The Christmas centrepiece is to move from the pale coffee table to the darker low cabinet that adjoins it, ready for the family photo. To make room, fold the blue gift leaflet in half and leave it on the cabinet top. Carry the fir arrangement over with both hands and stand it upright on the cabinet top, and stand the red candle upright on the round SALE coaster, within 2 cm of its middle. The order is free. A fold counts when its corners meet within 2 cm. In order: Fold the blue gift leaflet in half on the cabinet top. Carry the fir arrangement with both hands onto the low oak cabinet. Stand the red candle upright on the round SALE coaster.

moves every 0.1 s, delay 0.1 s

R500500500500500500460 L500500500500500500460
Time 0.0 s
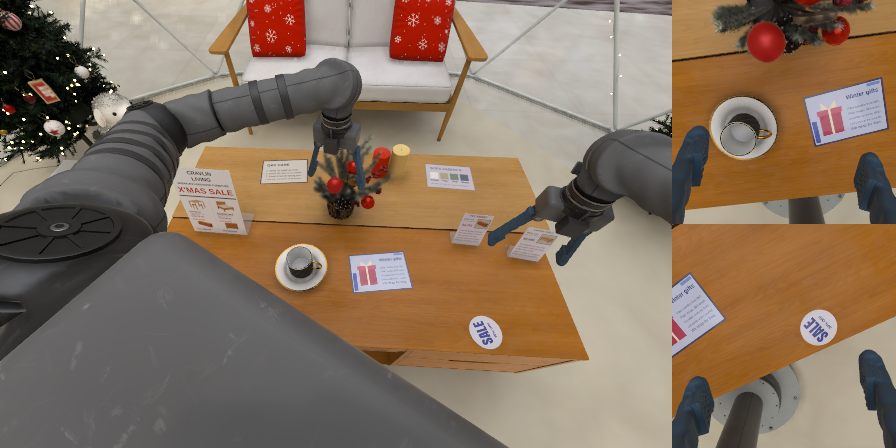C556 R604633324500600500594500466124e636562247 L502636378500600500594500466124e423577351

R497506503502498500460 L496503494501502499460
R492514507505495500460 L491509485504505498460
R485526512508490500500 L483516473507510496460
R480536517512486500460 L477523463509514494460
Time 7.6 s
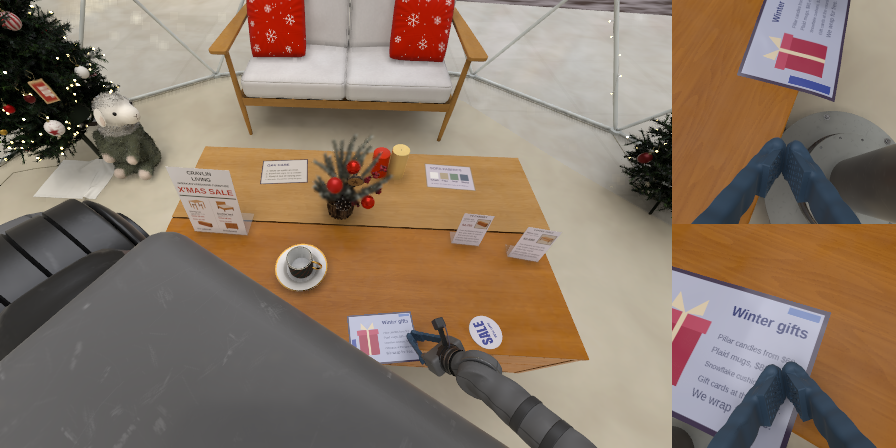C556 R559723298468582547583500556000e612621207 L486707290560580509516500401000e386600304

R499499506500479500500 L524520481501500494500
R500499506500479500500 L524519480501500494500e513527472
R502499506499480500500 L522519482501500494500e513525472
R504500507499481499500 L521519485501500494500e513523470
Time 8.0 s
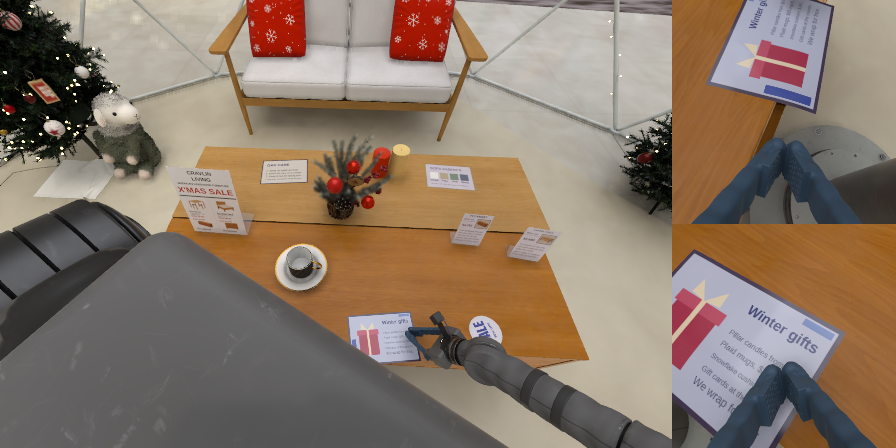C556 R558723300457582539567500574000e619612224 L494714284565575510516500401000e389609294

R505500507499481499500 L519521487501500495500e514522471
R501499506500481500500 L519524490
R498498505500479501500 L517526493501500498500
R497498506500479501500 L516528498
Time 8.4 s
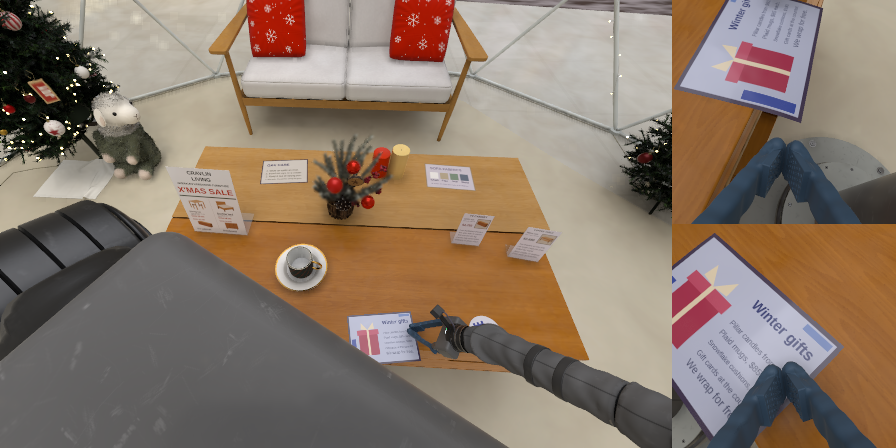C556 R559723303451582528550500586000e620606236 L500721280569571511516500401000e394617285

R498501505500483501500 L514529500
R498505503 L513529502
R499508501500495500500 L512527502
R499509500 L510523502
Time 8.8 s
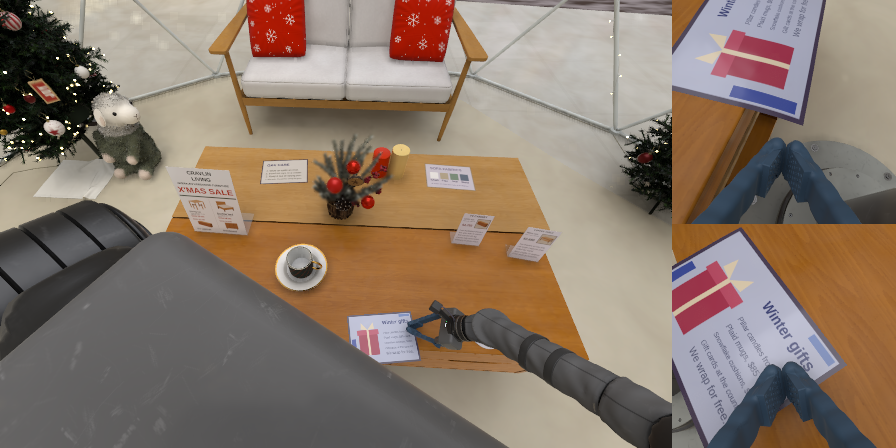C556 R559724304446582519534500594000e616610237 L505730280570571512516500401000e401623278

R500507500 L506517501
L503510501
hold
hold
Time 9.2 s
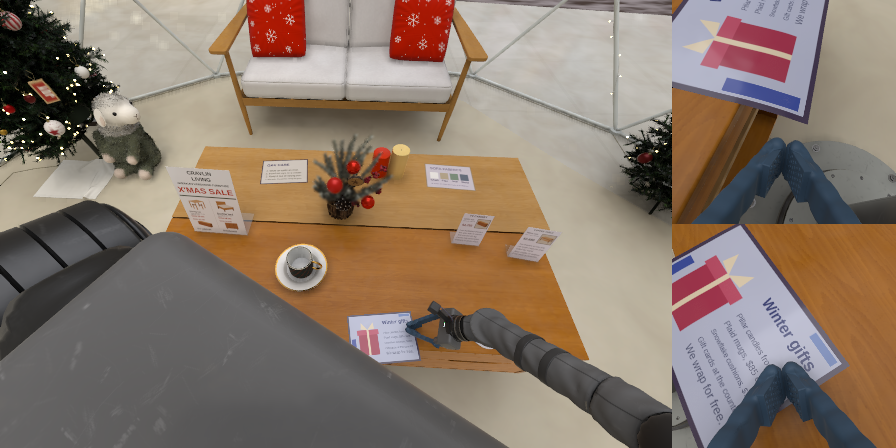C556 R559726304446582519533500594000e614612237 L507735280570571511516500401000e406627273

hold
L502500500
L512500502
L524499504
L531497505
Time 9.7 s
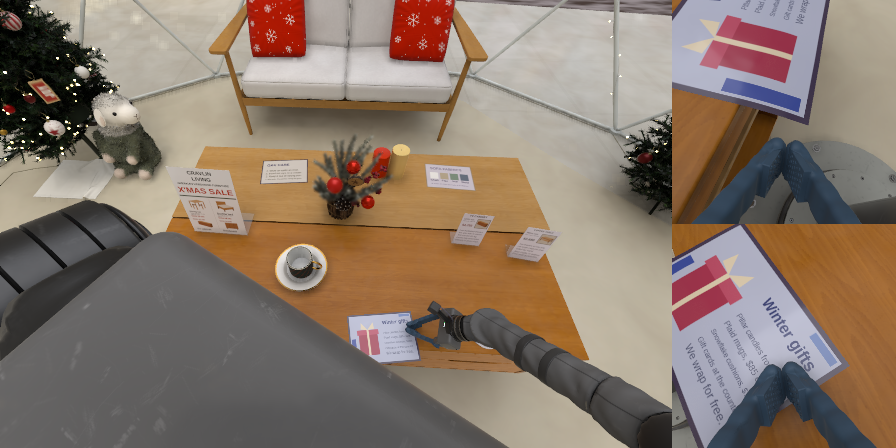C556 R559726304446582519533500594000e614612237 L508736281570571512516500401000e407628274

L532494504e521507531
L527487502
L521479502
L515472503499501502500
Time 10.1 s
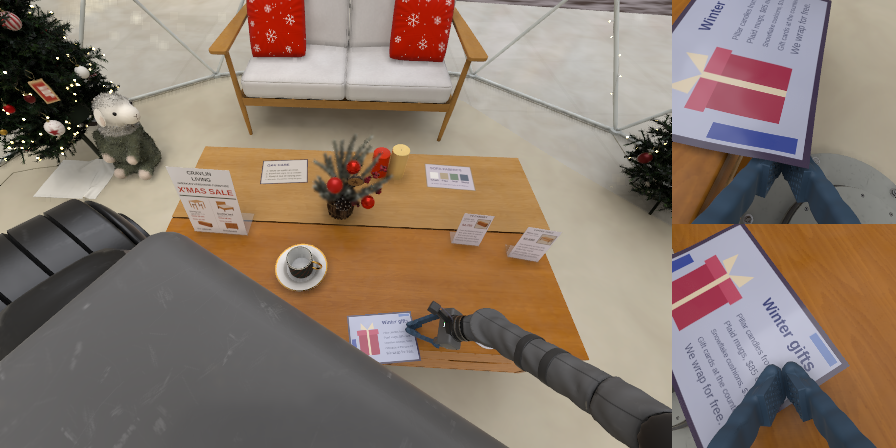C556 R559726304446582519533500594000e614612238 L518734282570571512516500401000e413630282

L510471506499501504500
L506477515499504504500
L502487526499506504500
L500495536499507504500
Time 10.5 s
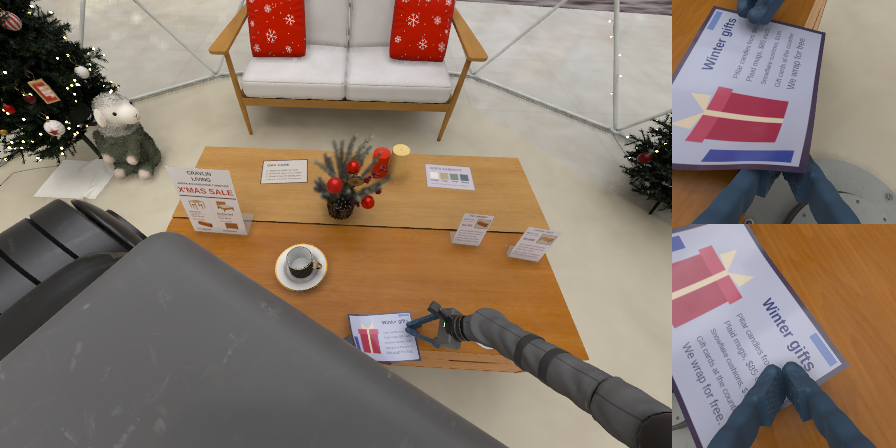C556 R559726304446582519533500594000e614612237 L523725284568573511515500401000e414627294

L500498538499507503500
L499499528
L499500516
hold
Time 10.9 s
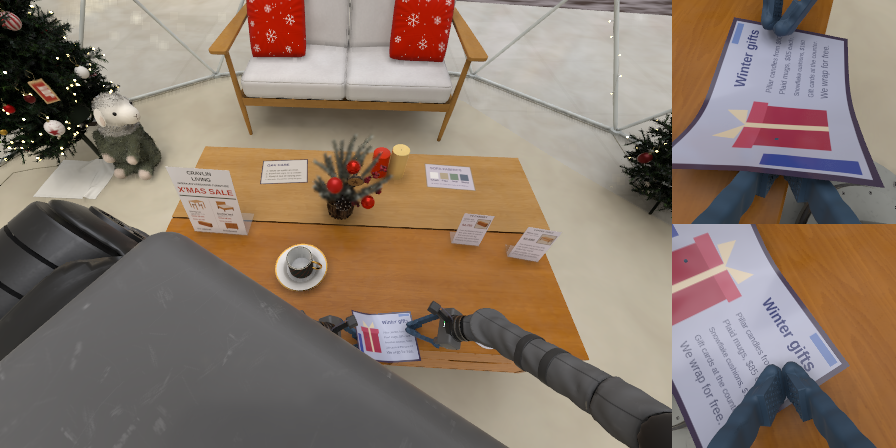C556 R559726304446582519533500594000e614612237 L523723295566575505508500400000e416623308

hold
hold
hold
R500502506 L500499507500500500540
R501502514 L501499514500500500540
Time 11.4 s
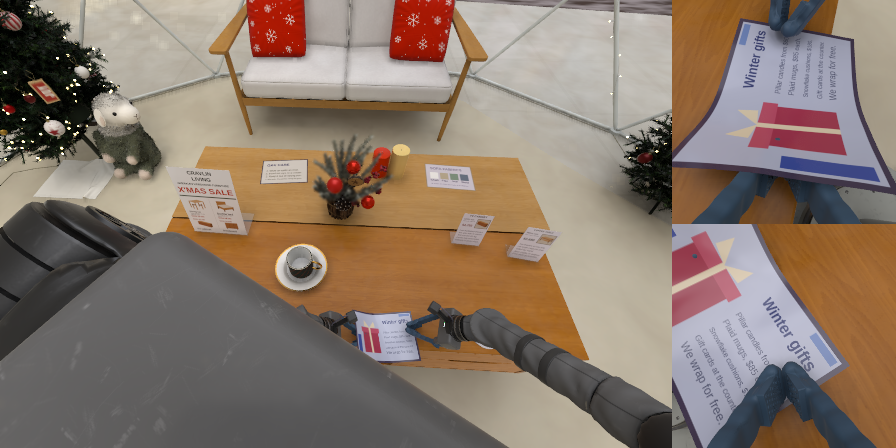C556 R559726304446582519533500594000e614612237 L522724297566575505507500400000e416622310

R501502526 L502499526500500500540
R502502535 L503499534500500500540
R502502540 L503498540500500501540
R502502541e470504531 L504497542500500502540
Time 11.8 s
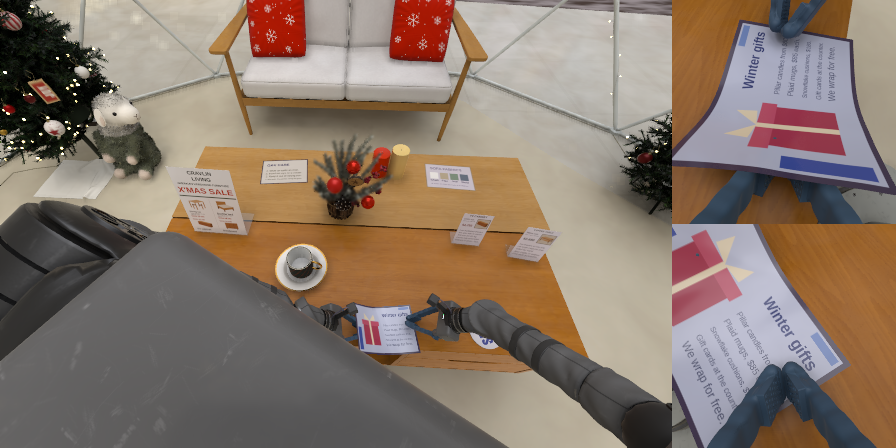C556 R559726311446582519533500594000e610613242 L523723303566575505507500400015e418620314

R501502536 L506494537500500504540
R501502530 L508492530500500506540e522480538
R501502519 L510488519499500509524
L512485511499500512500
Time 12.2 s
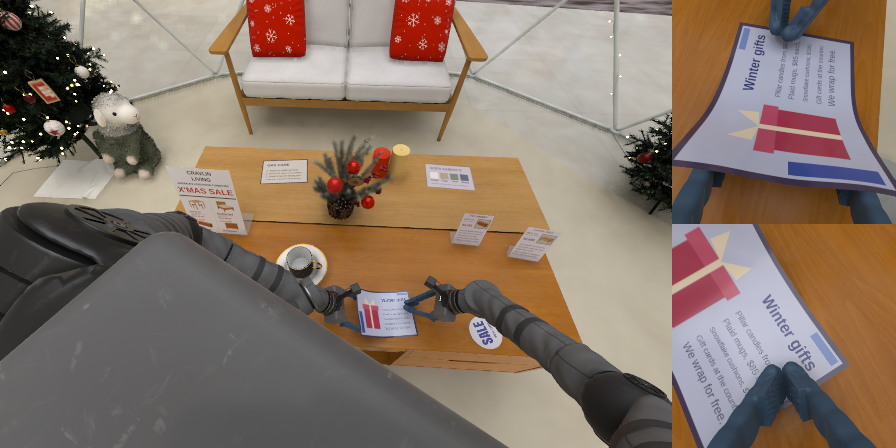C556 R560726323446582518533501594000e601614251 L525722315563577505507500400094e422615324

L515485505499500515500
L518486502499501517500
L521490501498501518500
R500502500 L523494501498501518500
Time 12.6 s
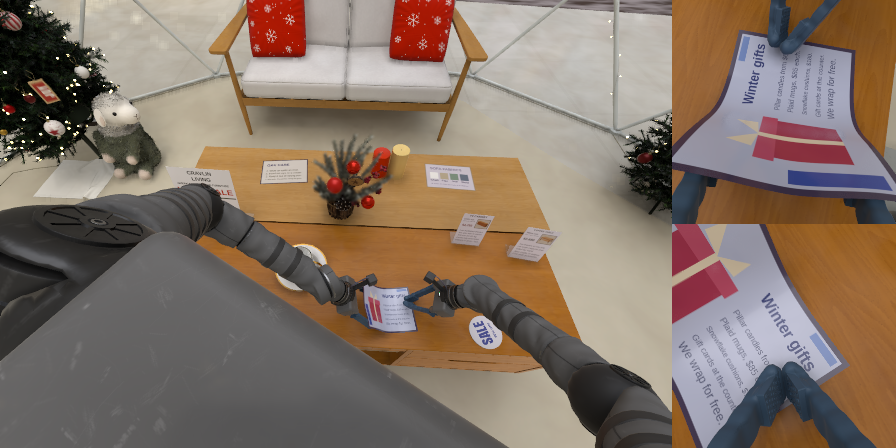C556 R560726325446582519533500594000e599614253 L529717318551586504508500400096e434609336

L524499501499500516500
L524503501499500515500
L521508501499500514500
L519511501499500513500
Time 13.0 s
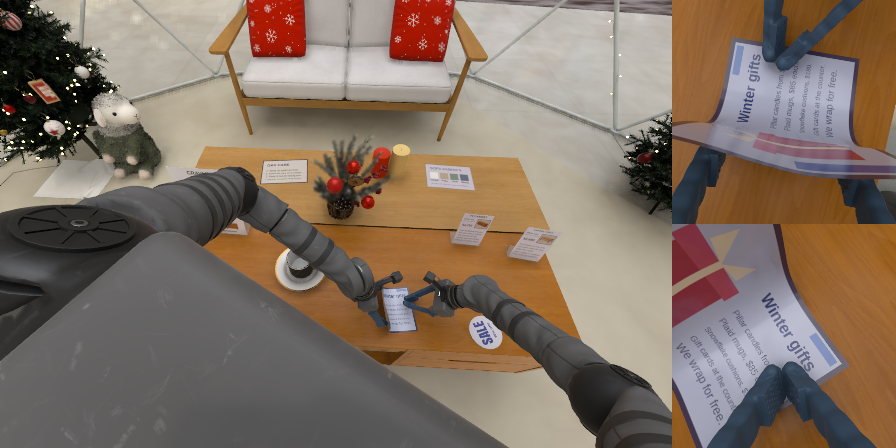C556 R560726325446582519533500594000e599614253 L537716319535594503507500400096e452605341

L515513501499500511500
L513514501499500508500
L509514501500500507500
L505514500500500506500
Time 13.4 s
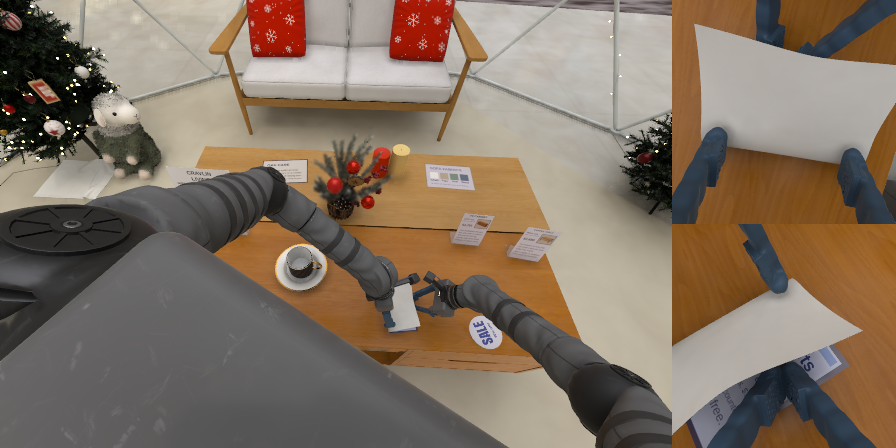C556 R560726325446582519533500594000e599614253 L542720319523597501507500400096e466604341

L503509500e517501495
L501505500
L501502500500500501500
hold
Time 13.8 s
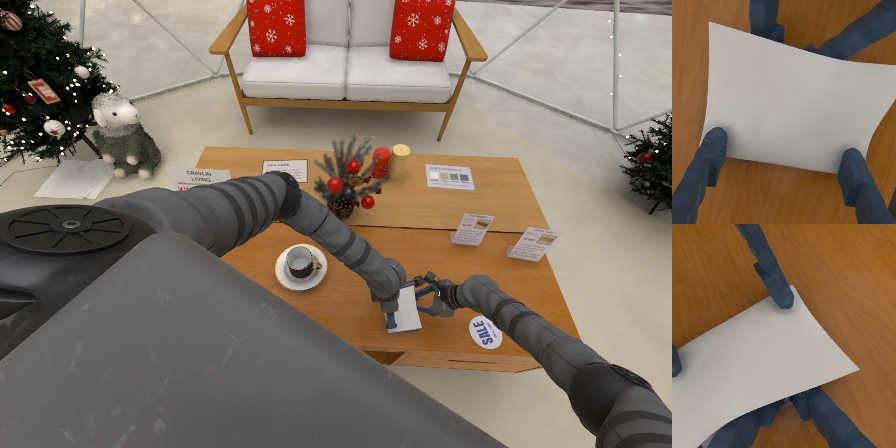C556 R560726325446582519533500594000e599614253 L544723319518598501507500400096e472605339

hold
hold
R502499500
R504496500 L500501500
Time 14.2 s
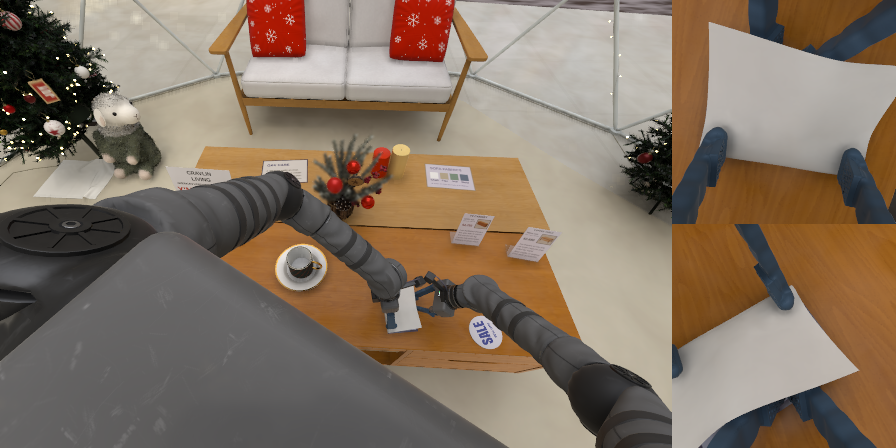C556 R560726325446582519533500594000e599614253 L544724319517599501507500400096e473605339

R512495500
R520495499 L499502500
R528493498500499500500
R530488497500497500500
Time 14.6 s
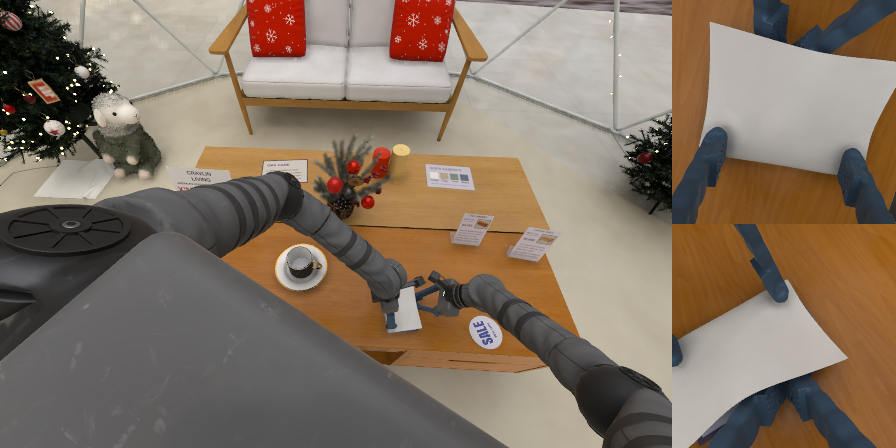C556 R564724325446582519533500594000e600613252 L544724319517599501507500400096e473605338

R526476495500494500500
R516465493500490500500e532477495
R501458492500489500500e535472495
R486457491500490501500e532472496
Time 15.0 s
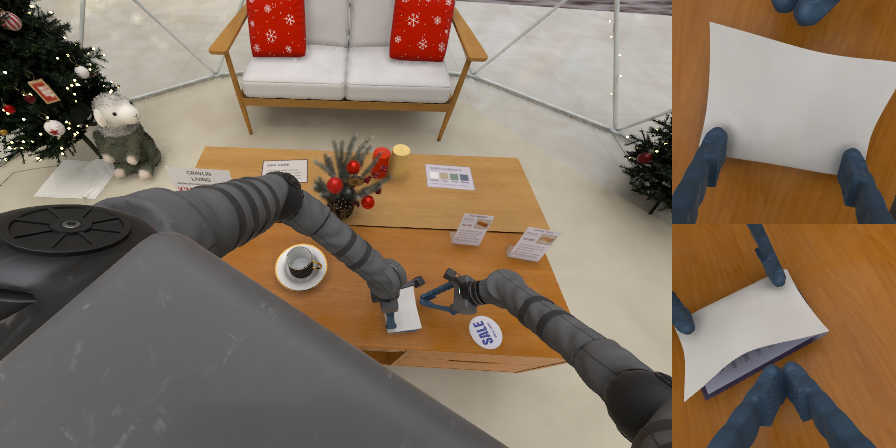C556 R571716323445582515526500596000e607610250 L544724319517599501507500400096e472605338

R472467491499493501500
R465480492
R464497494
R469511496
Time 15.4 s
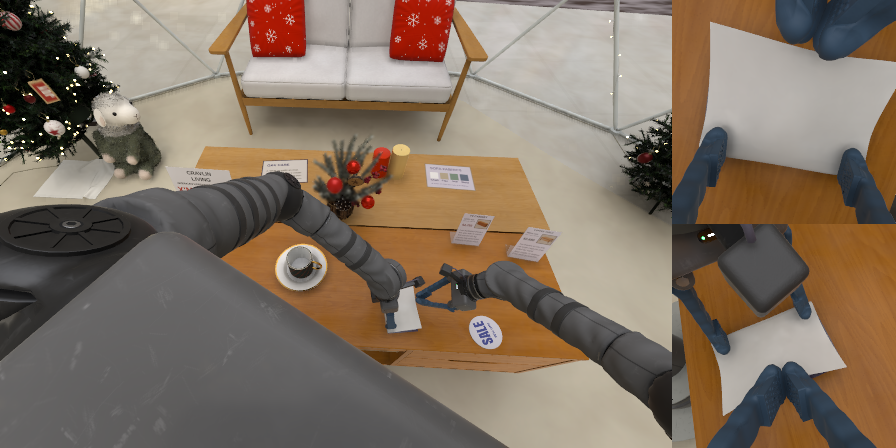C556 R563706321444582511519500598000e616602249 L544724319517599501507500400096e472605338

R480523497
R490529499
R498531499
R501529500
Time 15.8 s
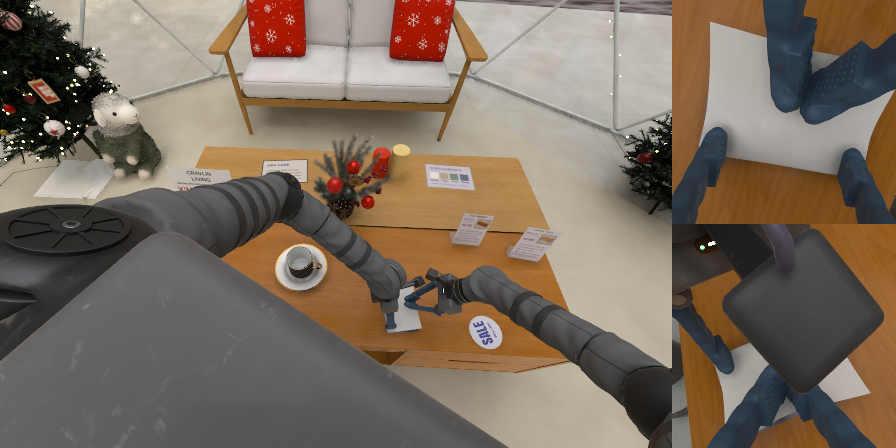C556 R557713320444582510519501598000e611606251 L544724319517599501507500400096e472605338

R503525500
R503521500
R503519501
R503517501
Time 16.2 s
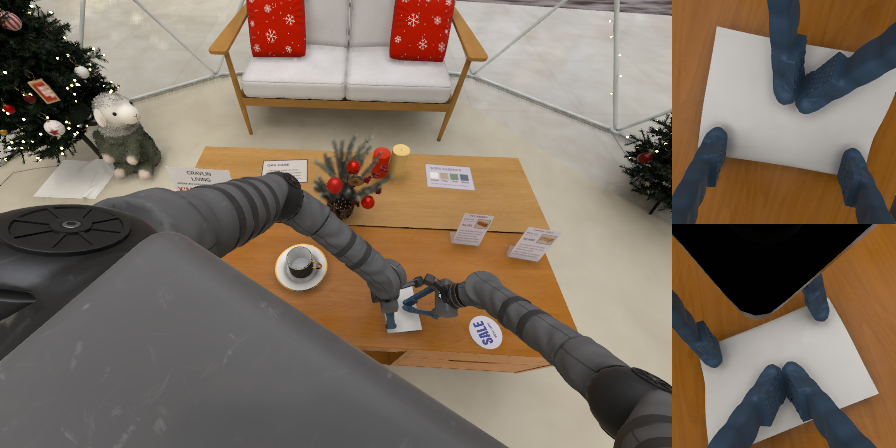C556 R557721320443582510519501598000e603612251 L544724319517599501507500400096e472605338

R502512500
hold
hold
hold
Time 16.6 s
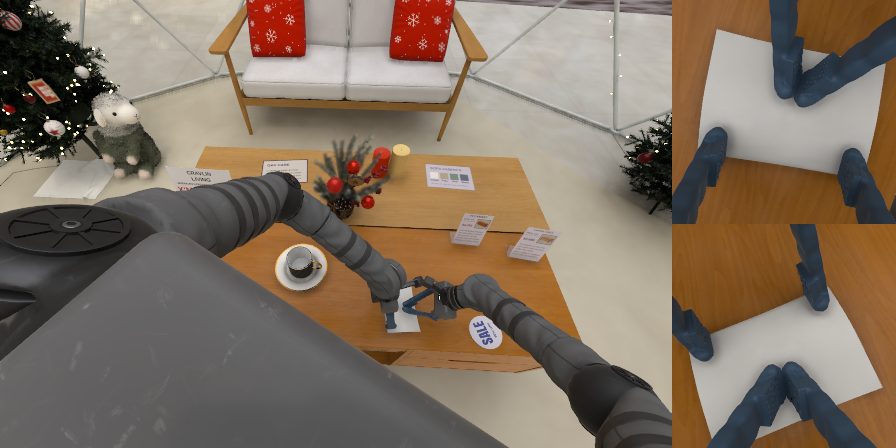C556 R558725320443582510519501598000e599614252 L544724319517599501507500400096e472605338

hold
L499502500
L498503500
L497504499
L496506499
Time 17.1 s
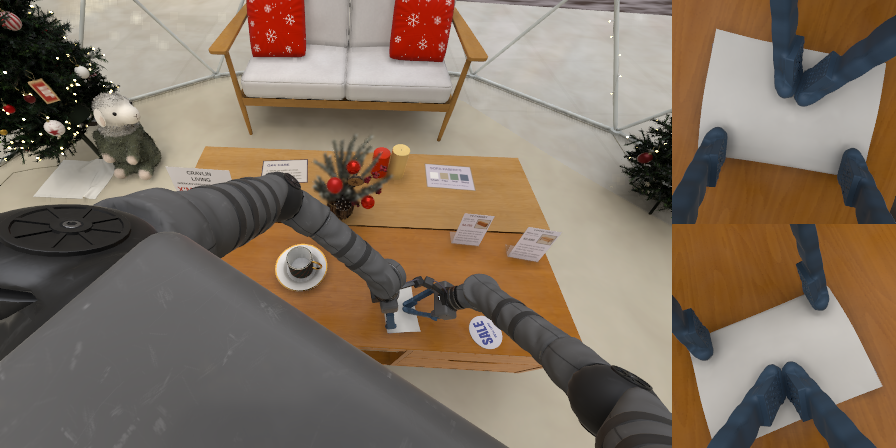C556 R558725320444582510519501598000e599614252 L543724319517598501507500400096e472605338

L496507499
L498507500
L499506500
L500505501
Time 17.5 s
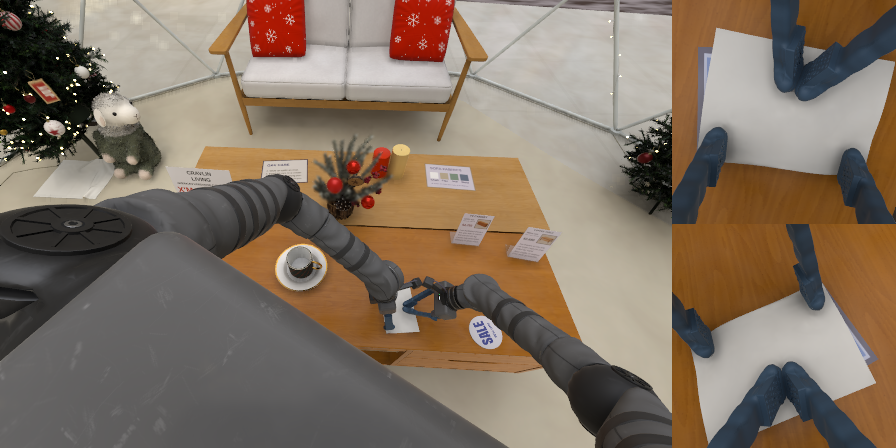C556 R558725320444582510519501598000e599614252 L543726319517598501507500400096e472606338

hold
hold
L499505500
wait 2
R502493500 L499500501
R504487501e516490499 L499495501
R506481501 L500487501
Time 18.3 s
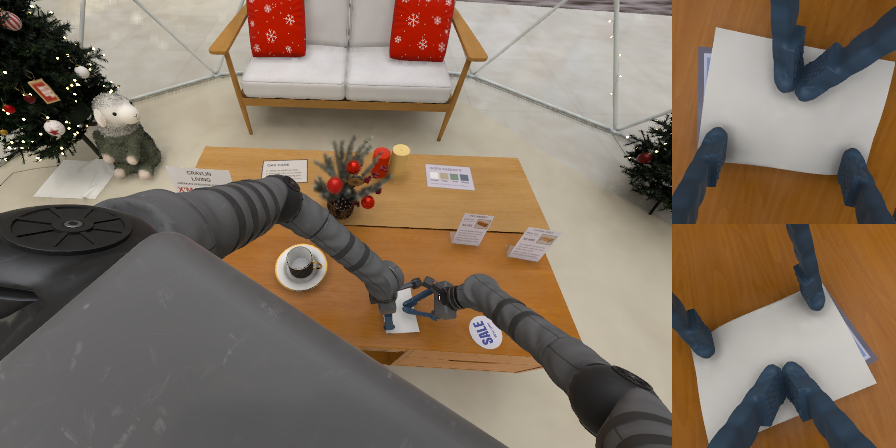C556 R558725320444582510519501598000e599614252 L543726319517599501507500400096e472606338

R507479501 L500479500
R507479500 L501475500
R507480500 L500475499
R504485500 L500477500
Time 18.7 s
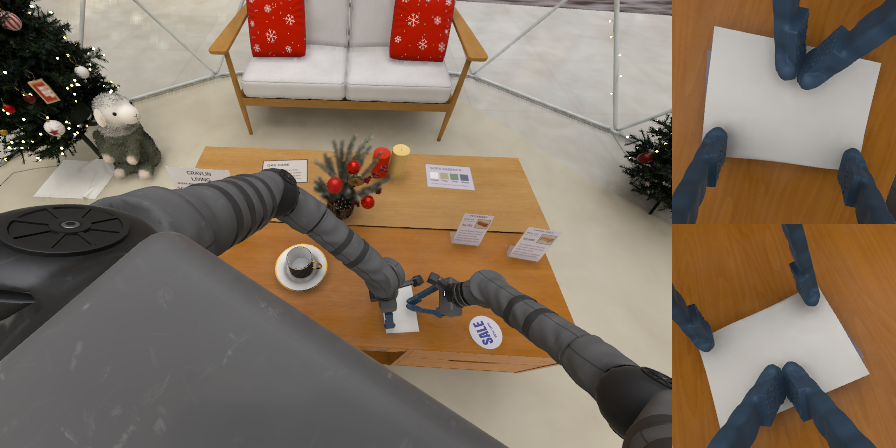C556 R560718320444582511519500598000e606610251 L542721319517598501507500400096e470604340

L500481500
hold
L500494500
L500498500
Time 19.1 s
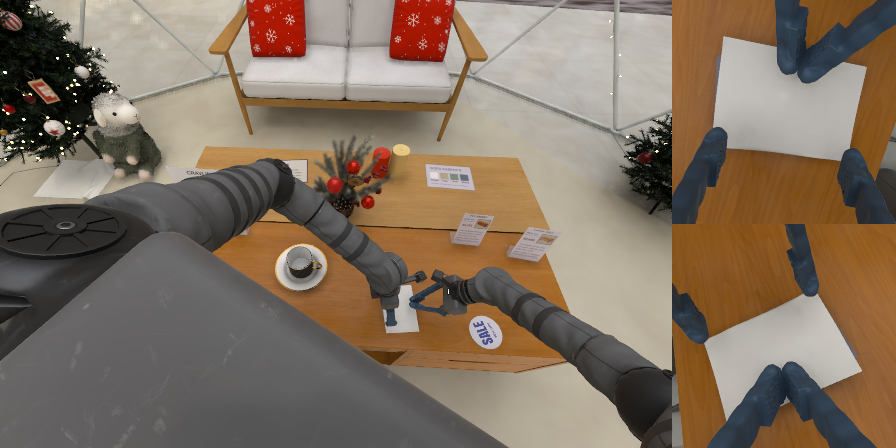C556 R561714320444582510519501598000e609608250 L542714319517598501507500400096e469600343

hold
hold
hold
R498503508500506500500 L499510500
R495506516500512500500 L499520499
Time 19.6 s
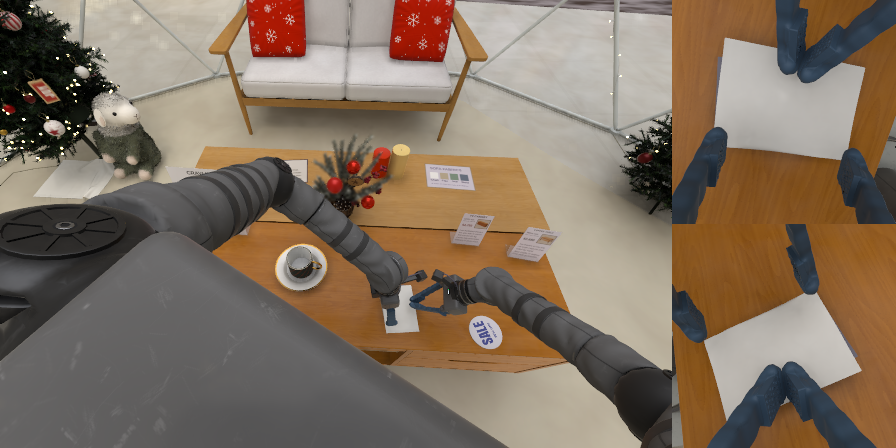C556 R561714320444582510519501598000e609608250 L542714319517599501507500400096e468600343

R493508523500518500500 L498529499e507514489
R492509524500520500500 L499530499
R492510523501520500500 L499524499
R494511520501518499500 L499517500
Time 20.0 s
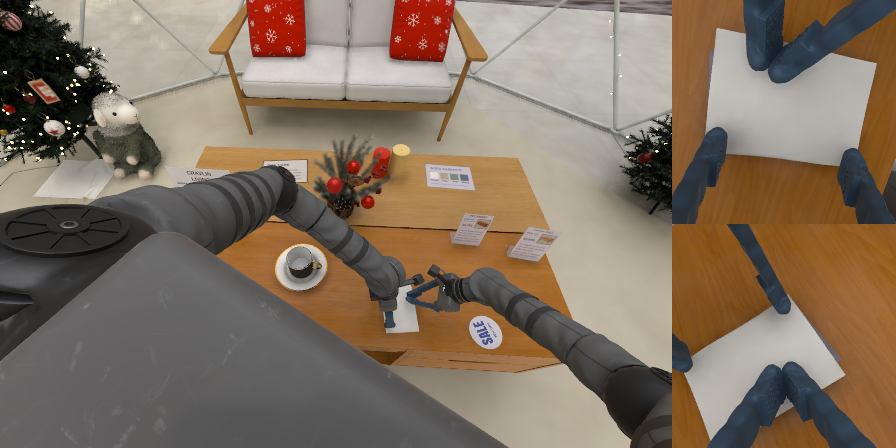C556 R560717326446582519535501594000e607609251 L542721319517599501507500400096e470604340

R495512515 L500511500
R497514509500507500500 L500508500
R499515504500503500500 L500505500
R500515501 L499503500
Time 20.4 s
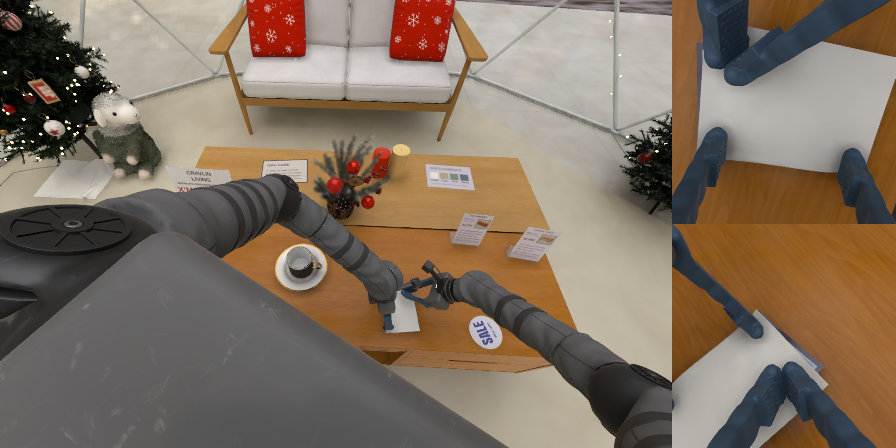C556 R558720332450582528549500587000e603612252 L542726319517599501507500400096e471606338

R500513500 L499503500
R500511499
hold
hold
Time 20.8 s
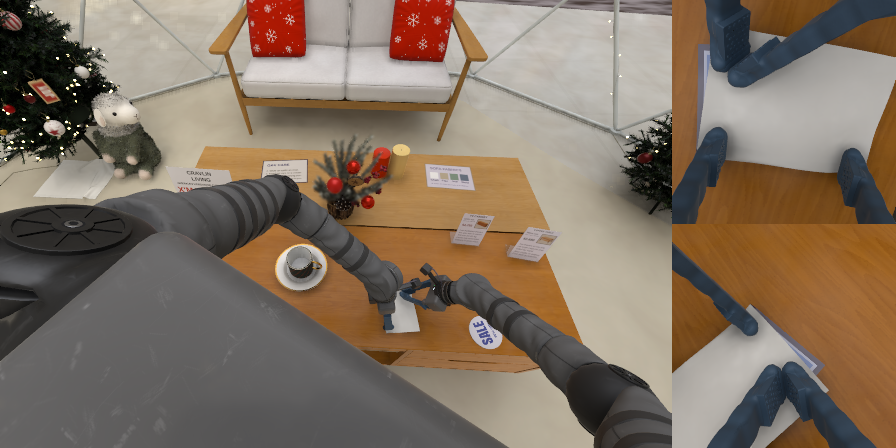C556 R558725332450582528550500587000e598615253 L542726319517599501507500400096e471606338

R498501501500499500500
R496501502500497500500
R495501503500496500500
R494501503500496500500
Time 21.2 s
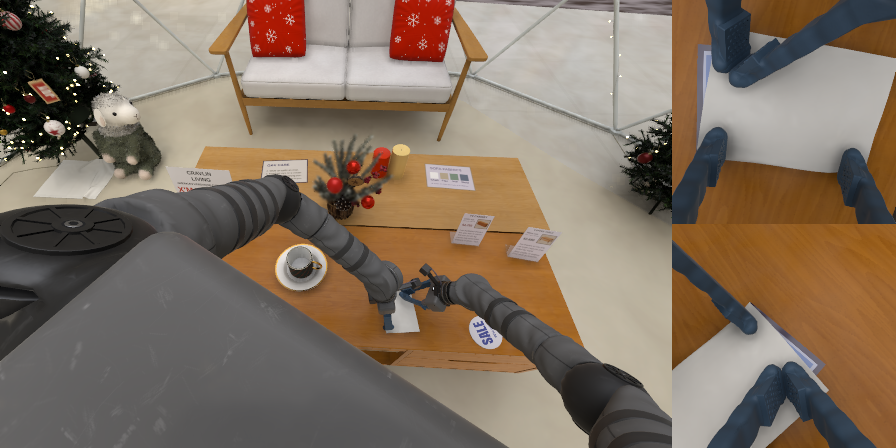C556 R558725332450582528549500587000e596615253 L542726319517599501507500400096e471606338

R494501503500496500500
R494501503500496500500
R493501503500495500500
R493501503500496500500
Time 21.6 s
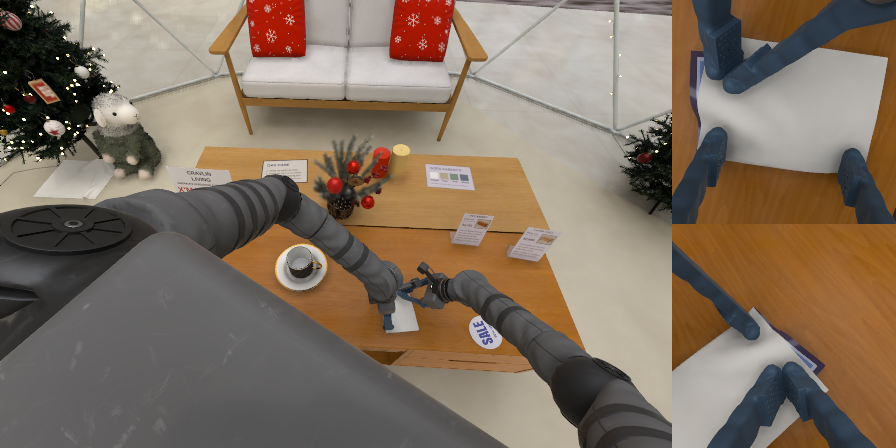C556 R556725333449582525545500590000e593615255 L542726319517599501507500400096e471606338

R495501502500497500500
hold
hold
hold
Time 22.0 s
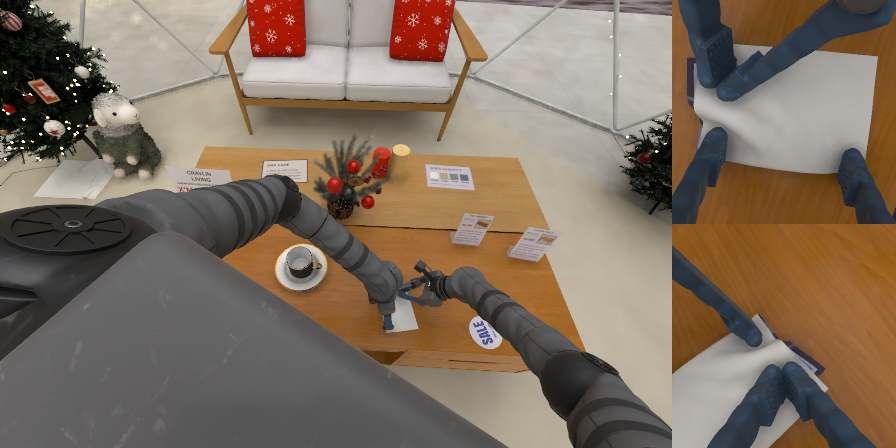C556 R554725334448582523541500591000e591616257 L542726319517599501507500400096e471606338

hold
R502501499500502500500
R504501497500503500500
R507501496500505500500e513498494
R508501495500505500500
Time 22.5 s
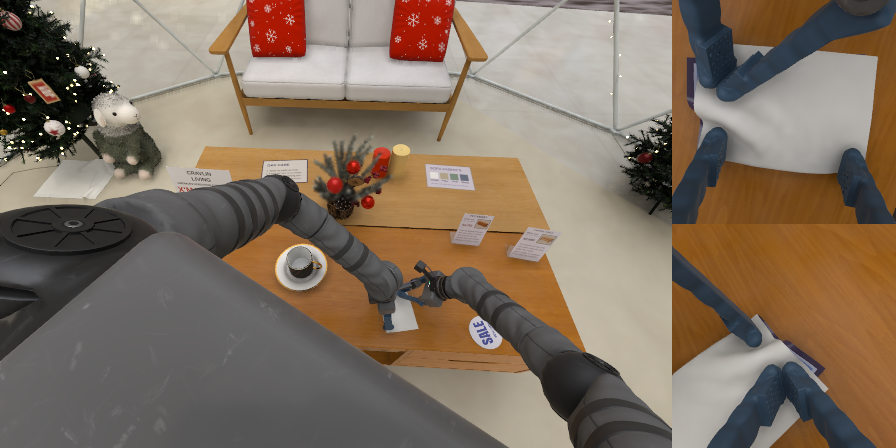C556 R555725334448582524542500591000e591616257 L542726319517599501507500400096e471606338

R509501495500506500500
R509501495500506500500
hold
R504500498
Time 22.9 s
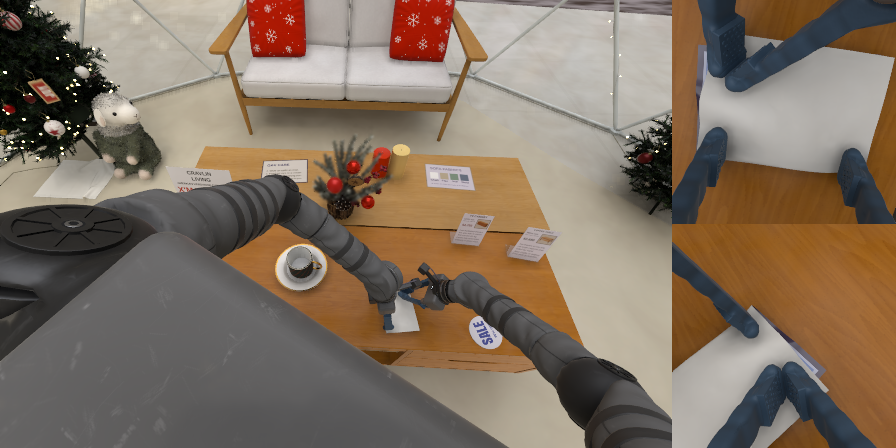C556 R557725333450582527548500588000e596615254 L542726319517598501507500400096e471606338

R502497499
R502495500500501500500
R504494502498506502500
R506495504495512503500
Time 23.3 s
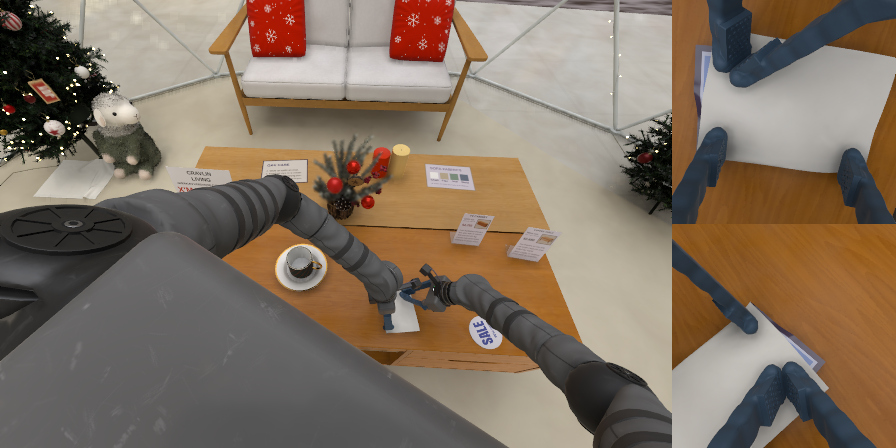C556 R558725332450582528550500587000e598614253 L542726319517599501507500400096e471606338

R507497505493516505500
R508498505492518505500
R509499505492519505500
R509498505492519505500
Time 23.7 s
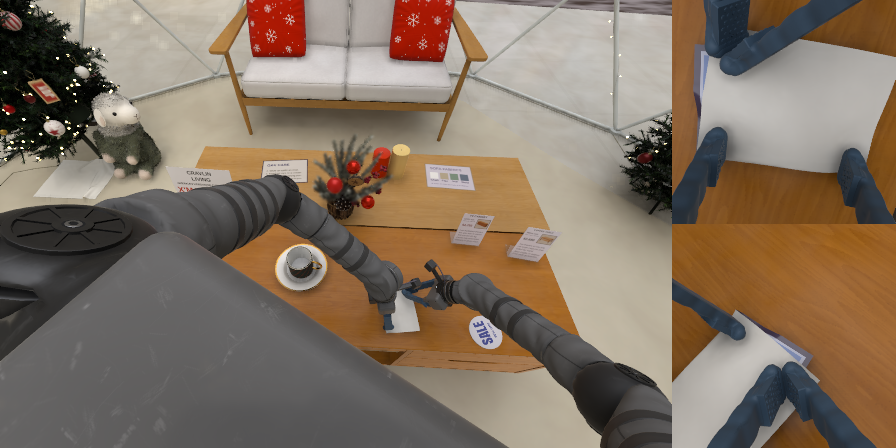C556 R560724333451582530562508578000e600613253 L542726319517599501507500400096e471606338

R509498505492519505500
R508498505493518505500
R506499504495513503500e503495504
R503500502497507502500
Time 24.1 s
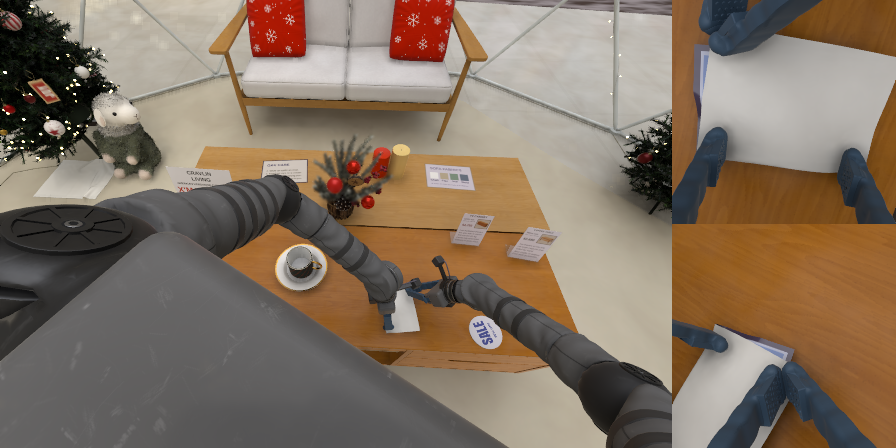C556 R563723335454582533576518562000e601612253 L542726319517599501507500400096e471606338

hold
hold
hold
hold
